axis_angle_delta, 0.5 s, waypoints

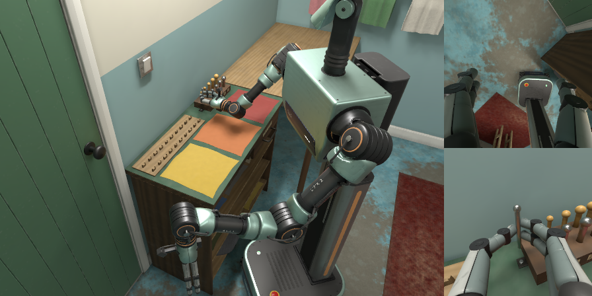R 311 -699 901, 55 -84 -6, -84 -54 -6, 2, tips 0 -9 145, 12 10 146, -12 10 146. L 545 237 894, 0 0 -100, 0 -100 0, 126, tips 0 75 145, 12 -74 147, -12 -74 147. Base. Camera 581 764 1828, -19 -73 -66, -97 24 1

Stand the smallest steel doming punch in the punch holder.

right position: -3.6 -2.6 -1.9; rotation: -0.31 0.22 -0.93 10.8; gripper: 0.0; thumb: 0.0 1.3 -0.6; index: 0.0 -1.1 -0.5; middle: 0.0 -0.9 -0.4
left position: 0.0 0.1 0.0
base: 0.0 0.0 0.0
